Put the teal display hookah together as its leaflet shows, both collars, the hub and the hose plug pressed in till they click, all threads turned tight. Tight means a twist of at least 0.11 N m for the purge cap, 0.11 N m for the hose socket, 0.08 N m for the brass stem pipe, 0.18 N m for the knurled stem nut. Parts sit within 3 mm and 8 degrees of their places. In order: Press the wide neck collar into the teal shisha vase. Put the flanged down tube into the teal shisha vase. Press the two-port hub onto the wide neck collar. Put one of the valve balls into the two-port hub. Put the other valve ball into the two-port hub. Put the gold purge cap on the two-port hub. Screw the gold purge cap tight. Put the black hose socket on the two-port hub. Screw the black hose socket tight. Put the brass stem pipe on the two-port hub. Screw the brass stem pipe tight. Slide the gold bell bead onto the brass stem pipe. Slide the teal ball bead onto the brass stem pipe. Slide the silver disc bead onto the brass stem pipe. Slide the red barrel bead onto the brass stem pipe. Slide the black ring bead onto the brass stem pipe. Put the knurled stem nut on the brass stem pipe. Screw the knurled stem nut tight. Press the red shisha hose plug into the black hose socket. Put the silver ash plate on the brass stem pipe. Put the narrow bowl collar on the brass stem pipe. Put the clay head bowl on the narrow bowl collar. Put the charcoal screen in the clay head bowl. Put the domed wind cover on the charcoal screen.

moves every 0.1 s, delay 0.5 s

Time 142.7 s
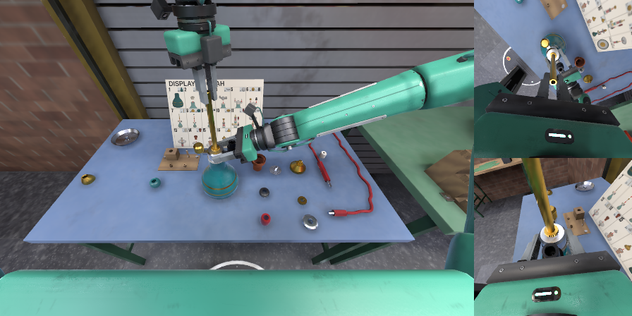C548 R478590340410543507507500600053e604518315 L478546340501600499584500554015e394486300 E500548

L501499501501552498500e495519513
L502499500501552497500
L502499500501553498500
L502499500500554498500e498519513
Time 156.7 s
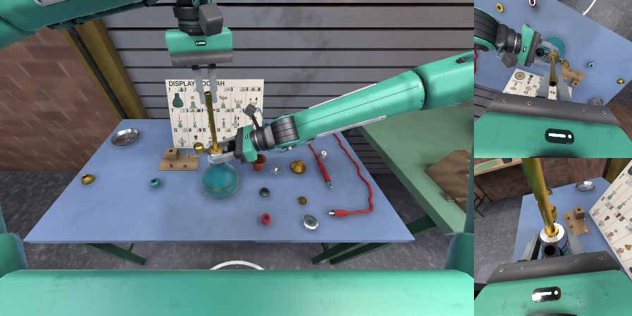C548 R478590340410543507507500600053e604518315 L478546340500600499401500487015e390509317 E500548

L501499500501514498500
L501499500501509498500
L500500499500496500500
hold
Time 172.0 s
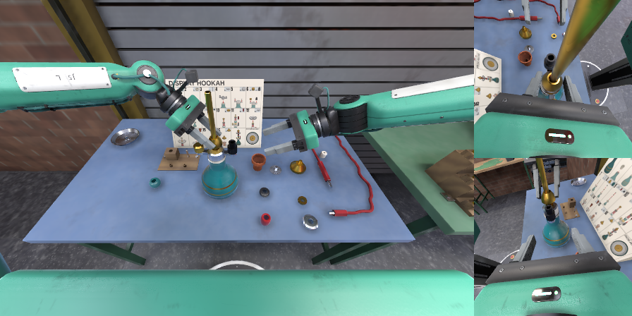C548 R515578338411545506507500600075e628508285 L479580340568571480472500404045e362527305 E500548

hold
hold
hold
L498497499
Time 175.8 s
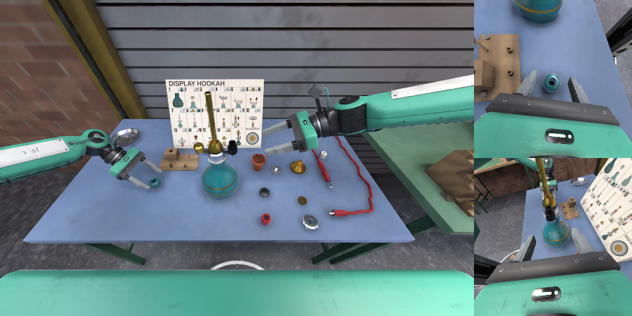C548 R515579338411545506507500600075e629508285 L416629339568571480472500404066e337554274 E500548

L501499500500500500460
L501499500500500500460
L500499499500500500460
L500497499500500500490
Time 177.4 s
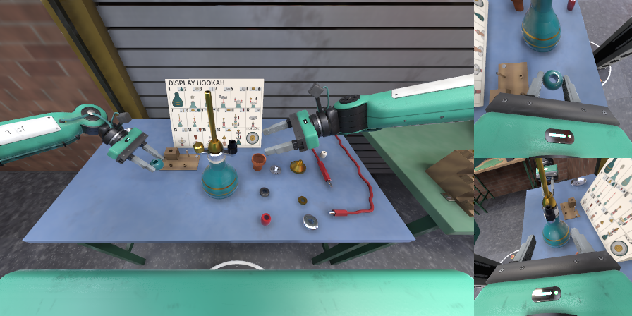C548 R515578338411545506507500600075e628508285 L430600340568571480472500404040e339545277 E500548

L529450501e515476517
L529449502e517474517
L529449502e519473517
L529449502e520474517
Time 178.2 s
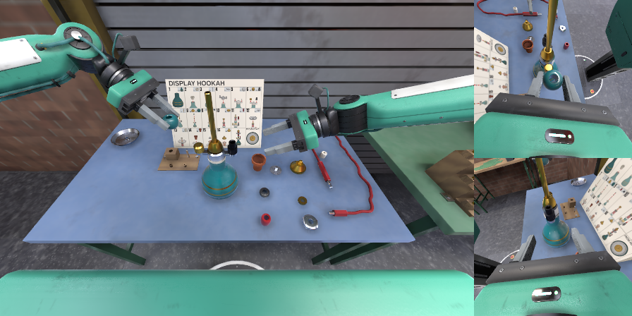C548 R515578338411545506507500600075e628508285 L455557342568571480473500404040e350526289 E500548

L507486499
L502495499
hold
hold
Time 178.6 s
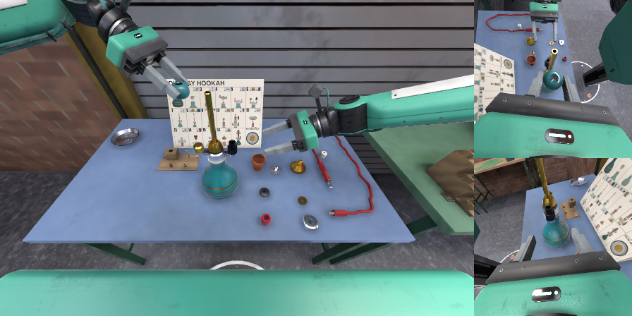C548 R515578338411545506507500600075e628508285 L465538343568571480472500404040e359515295 E500548

hold
hold
L499500499
hold
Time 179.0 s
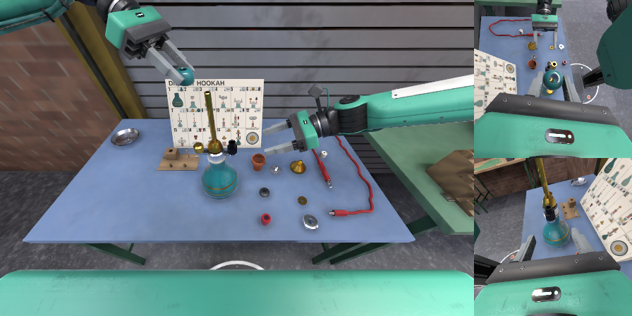C548 R515578338411545506507500600075e628508285 L468535343568571481473500404040e360514296 E500548

hold
L500499498
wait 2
L507500497
L515501494
L522501492
L524501492
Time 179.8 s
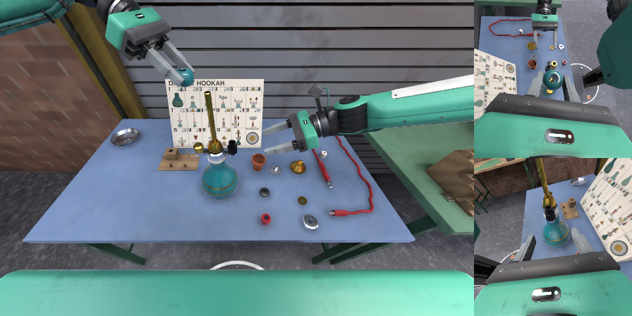C548 R515578338411545506507500600075e628508285 L467535343568571481473500404040e360514295 E500548

L520501493e511492507
L514501495
L507503497
L502508498
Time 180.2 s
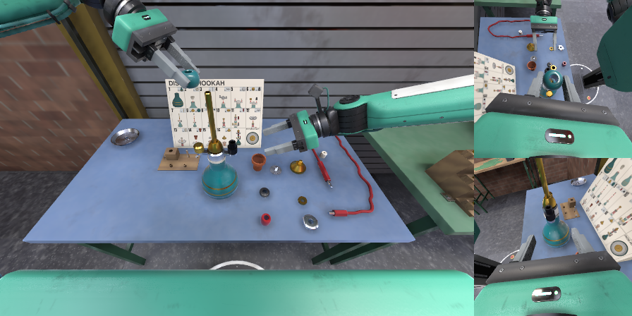C548 R515578338411545506507500600075e628508285 L473535342568571481473500404040e362513297 E500548

L499513499
L499517499
L499524499
L500532499e497511504
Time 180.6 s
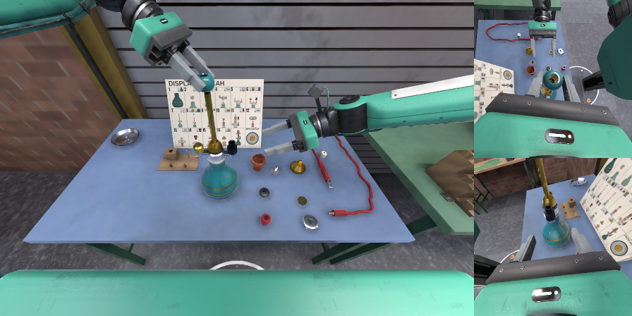C548 R515578338411545506507500600075e628508285 L479537340568571481473500404040e365511299 E500548

L500535499e498511505
L500535500e498512505
L499535499
L499536499
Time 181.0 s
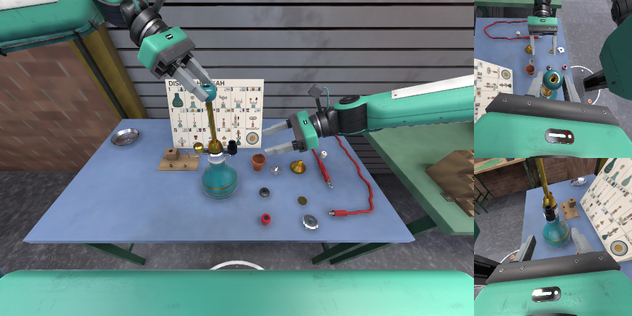C548 R515578338411545506507500600075e628508285 L479545340568571481473500404040e364514300 E500548

L499534500
L500531500
L500523499
L500514499e501503503
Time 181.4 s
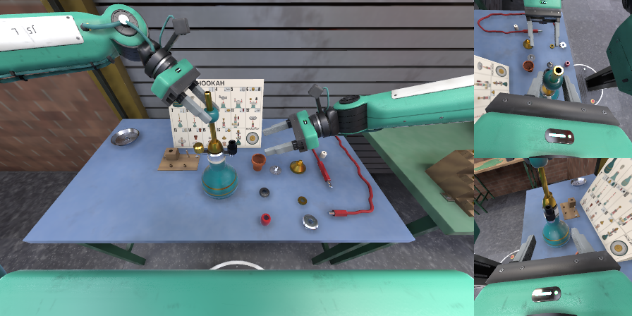C548 R515578338411545506507500600075e628508285 L479560340568571480472500404040e363519302 E500548

L499506499
hold
hold
hold
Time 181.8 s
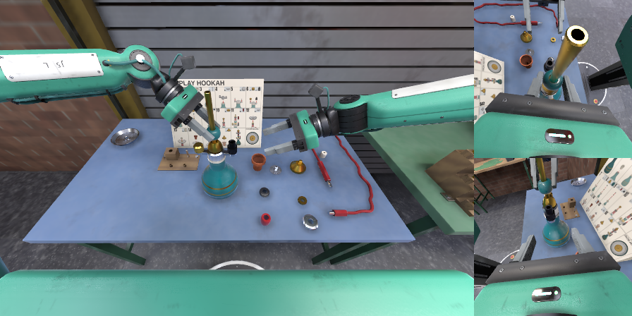C548 R515578338411545506507500600075e628508285 L479573340568571480472500404040e362525304 E500548

R500499499501500500500
R499499501502501501500
R498498504503502501500
R497498507504503502500e501506504
R496497510506504503500e502508504
R497498514508506503500e504512504
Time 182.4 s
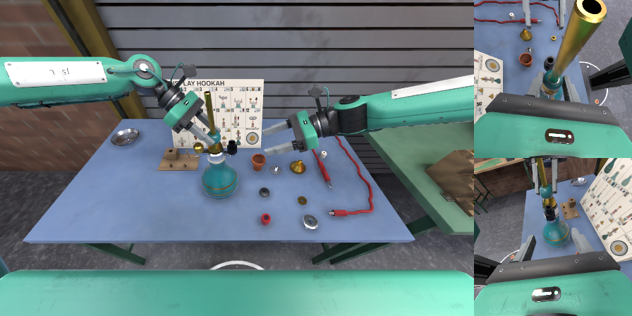C548 R515578338411545506507500600075e628508285 L479575340568570481472500404040e362525304 E500548

R498499517510508503500e507516504
R500500519511509502500e508518504
R504503521511510500500e508520504
R507506521510511497500e509522503
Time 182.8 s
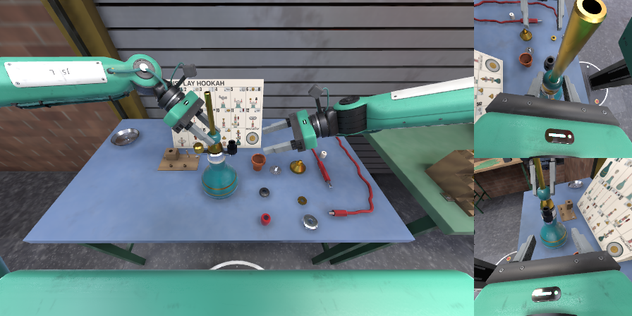C548 R515578341410542511510495599075e630510286 L479575340568570480472500404040e362525304 E500548

R511510521510512494500e510524502
R515515519509511492500
R519521515507510489500e511527499
R522525510504509485500e511526497
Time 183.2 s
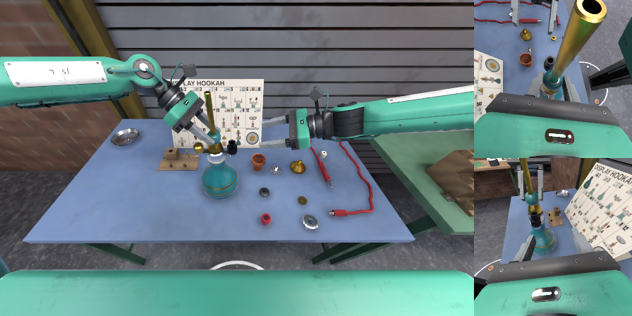C548 R514578348411537527522481596075e633517287 L479575340568571480472500404040e362525304 E500548

R525530503501506482500e510526496
R527535495499502480500e510526494
R527537487497499479500e510525493
R526537478493495479500e508524493
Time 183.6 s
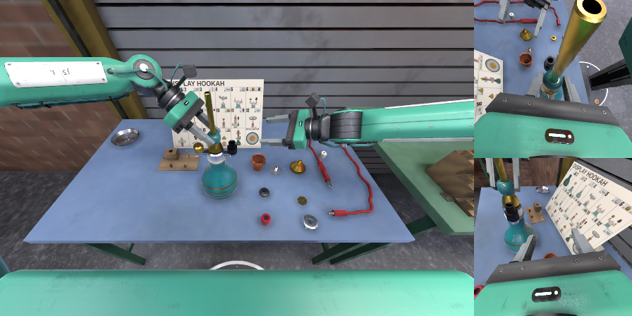C548 R520584357421540546534466588075e637528287 L479575340568570480472500404040e362525304 E500548

R526535470491490480500e509523490
R525533462489485482500e510522487
R522528457488482484500e507519489
R519523453487479487500e506519489
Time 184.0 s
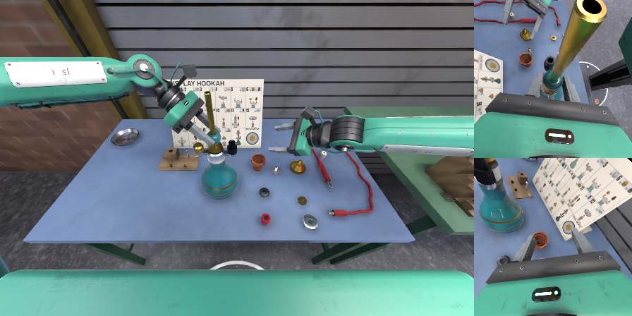C548 R531597357437559551529457585075e642539284 L479575340568571480472500404040e362525304 E500548

R517517451486478490500e506517489
R516511450487477493500e507513487
R514505452487476497500e505510489
R513501455488477499500e505509490
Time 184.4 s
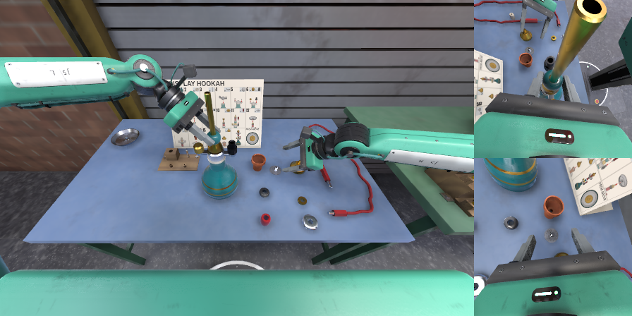C548 R542612344450581532503465594075e646549278 L479575340568571481472500404040e362525304 E500548

R511498459489479501500e503509490
R509496464490480503500e503506493
R508494469492483504500e502507492
R507494475494486504500
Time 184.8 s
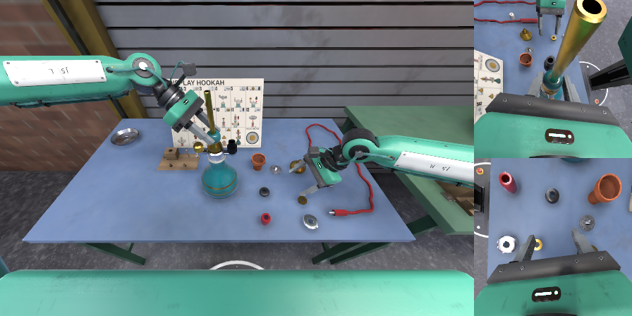C548 R549619323456590499469485594075e649554271 L479575340568571480472500404040e362525304 E500548

R505495481495489503500
R503496487496493502500
R501497493498496501500
R500498497
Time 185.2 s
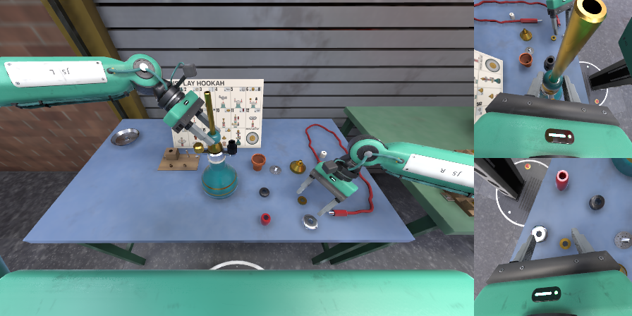C548 R553618306458586472442498581075e651558267 L479575340568571480472500404040e362525304 E500548

hold
hold
hold
hold
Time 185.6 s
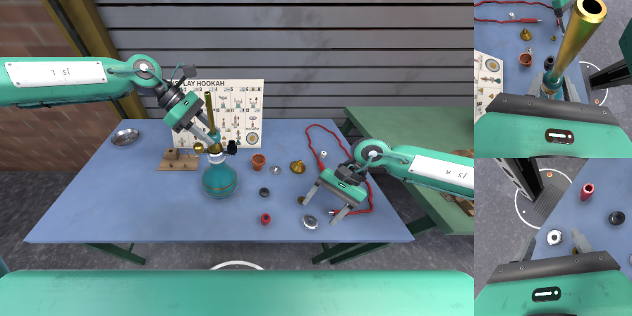C548 R555616299459582461431500573075e651559265 L479575340568571480472500404040e362525304 E500548

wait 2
R499511500 L500500500500500500516
R499522500499500500500
R499524499
R499519499 L498498499
R499511499 L491490500
L483483502
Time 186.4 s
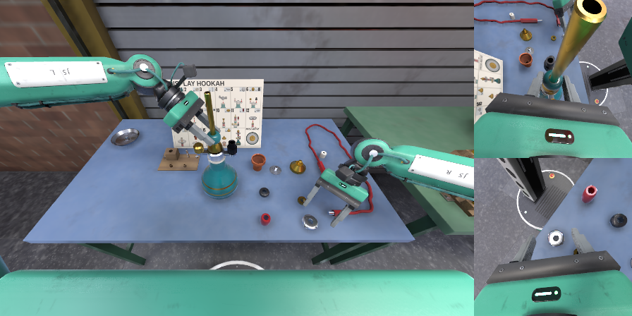C548 R555617299459582461431500572075e651559266 L479575340568571480472500404041e362525304 E500548

L473480503
L465482502
L457488500e478506474
L452496497e476508470
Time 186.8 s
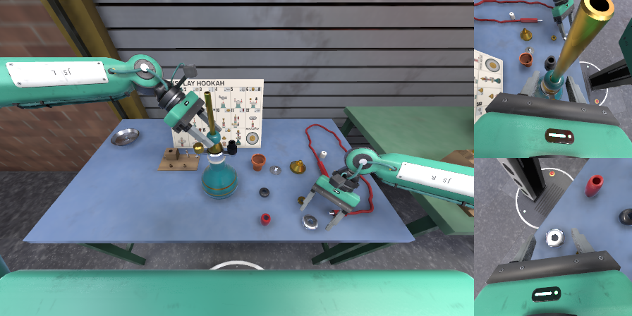C548 R555626298459582459430501572075e650562267 L479575340568571480472500404056e361525303 E500548

L450499495
L450499495500500501500
L450500496
L454500496
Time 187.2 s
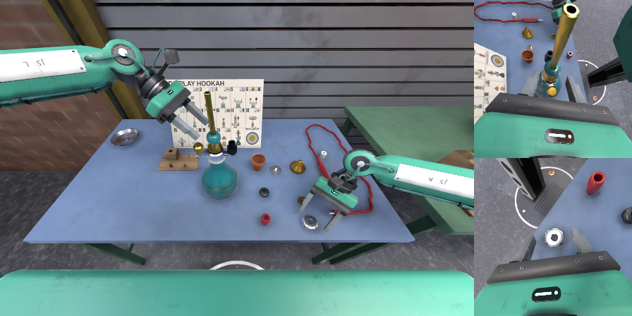C548 R555626299459582460431501572075e650562267 L466567342568570481473500404056e353527295 E500548

L464500496
L475500497
L488499498e498500495
hold
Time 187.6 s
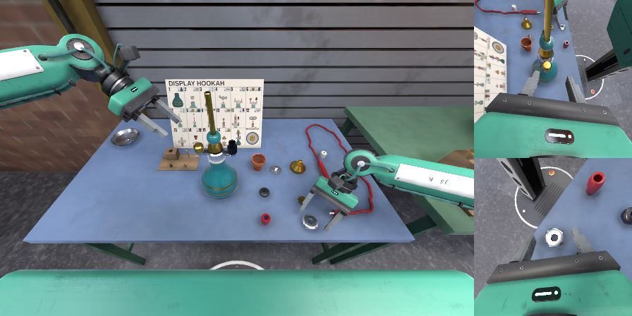C548 R555626299459582460431500572075e651562267 L445567340568571481473500404056e343533282 E500548

hold
hold
R499507498 L500500499
R498514498
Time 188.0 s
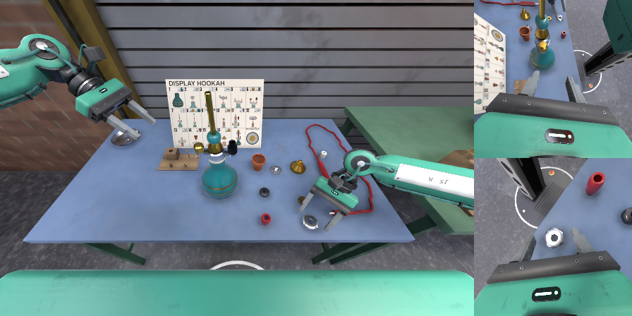C548 R555626299459582460431501572075e651562267 L432567340568571481473500404056e340536275 E500548

R498516498
R499513499
R500508499
hold
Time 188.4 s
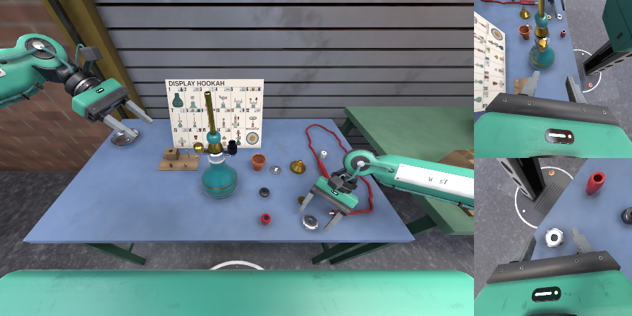C548 R555627299459582460431501572075e651562267 L431567340568571481473500404056e340536275 E500548

hold
R500499500501500500460
R500499499501500500460
R500499499500500500460
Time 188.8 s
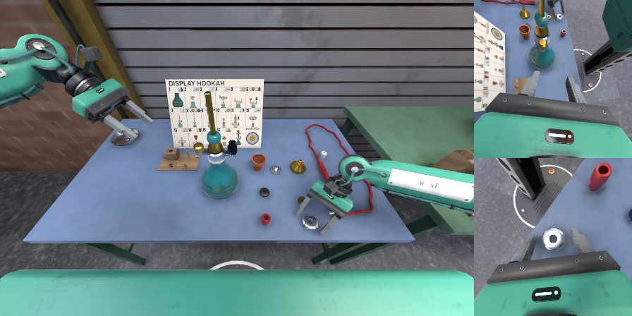C548 R554633298459582459430501572075e650564269 L431567340568571481473500404056e340536275 E500548

R500499499500500500460
R500497500500500500490
R499486500500500500490
R497473501500500500490
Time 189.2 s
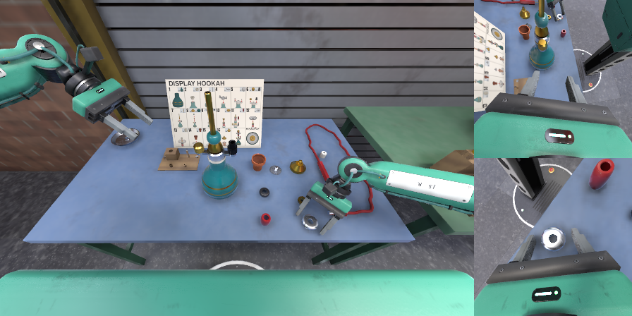C548 R554633298459582460430500572061e650564268 L431567340568571481473500404056e340536275 E500548

R489461504
R481454508e494487519
R476452511e490485527
R475452511e488485529
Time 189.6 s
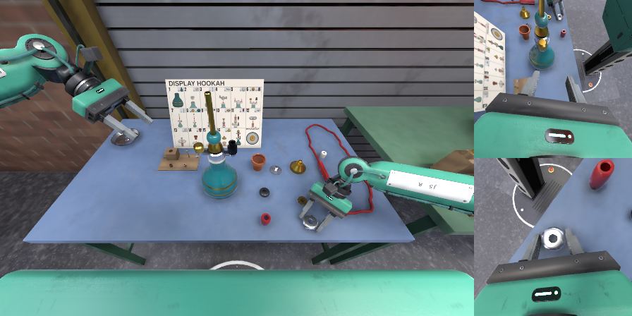C548 R554632298459582460430500572050e650563268 L431567340568571480473500404056e340536275 E500548

R475452511
R476452510
R476452510
R476452511500500501500e482480527
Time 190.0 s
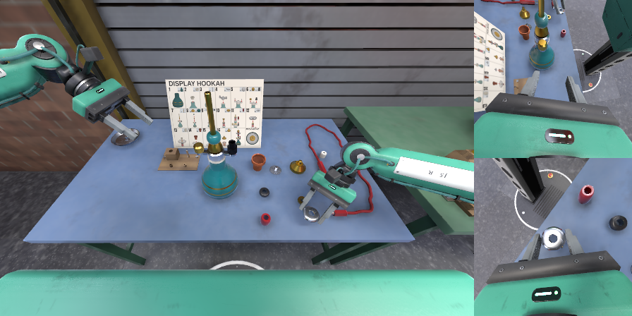C548 R549615301459582460431500572050e648558275 L431567340568571481473500404056e340536275 E500548

R475452511e480478527
R476452511e479476525
R476452511
R476452511
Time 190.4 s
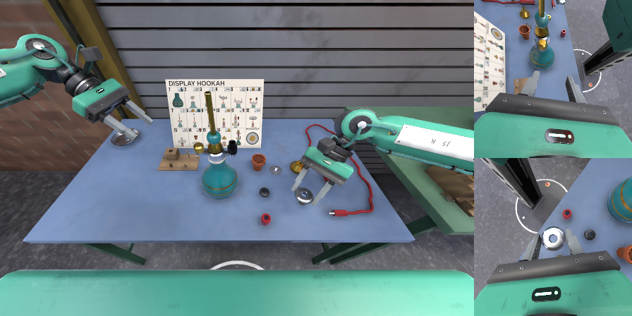C548 R538595307459582460431500572050e642552287 L431567339568571480473500404056e340536275 E500548

R476453510
R476452510e473474520
R476453510e472473518
R476452511e469474518
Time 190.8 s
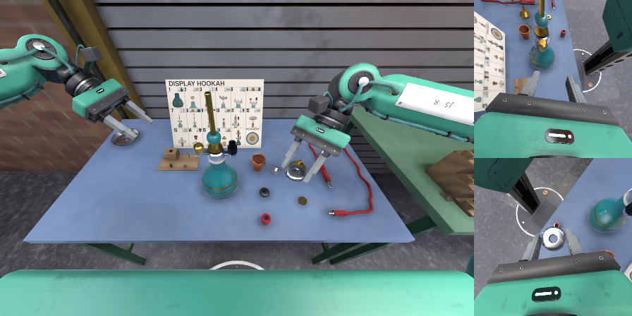C548 R528575312459582460431500572050e633541298 L431567339568571480473500404056e340536275 E500548

R475454511e469477517
R473455513e466475516
R469459514e462476516
R465465516e458478516
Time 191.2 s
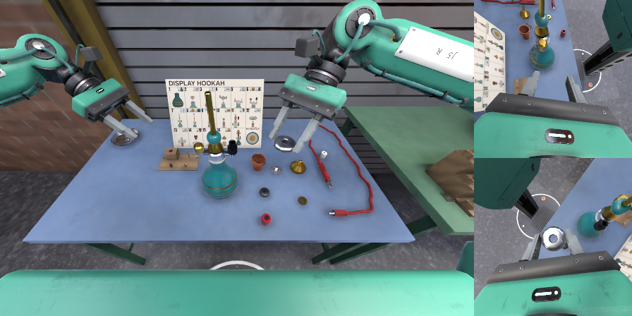C548 R518555317459582460431500572050e622530306 L431567339568571480473500404056e340536275 E500548

R459476519e455484518
R456489521e454490518
R457507521500500501500e458499518
R461520519e465507516
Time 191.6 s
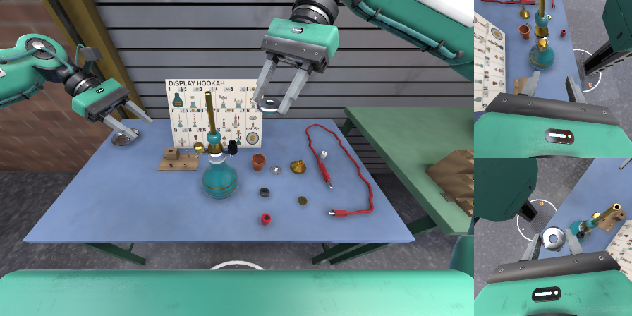C548 R507536324459582460431500572050e608520313 L432567339568571481473500404056e340536275 E500548

R472523514
R483519508
R493511503
hold
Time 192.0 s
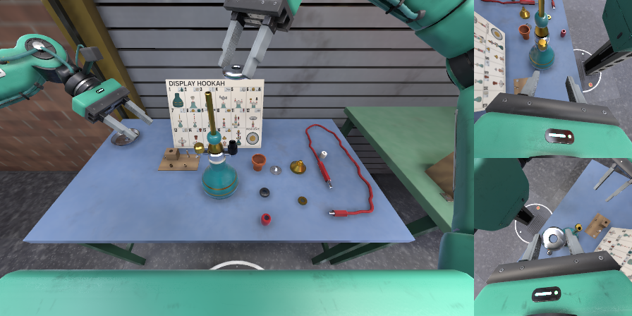C548 R489527333459582460431500572050e590515321 L432567339568571481473500404056e340536275 E500548

R501499499500500500500
hold
R501500500
R502504501
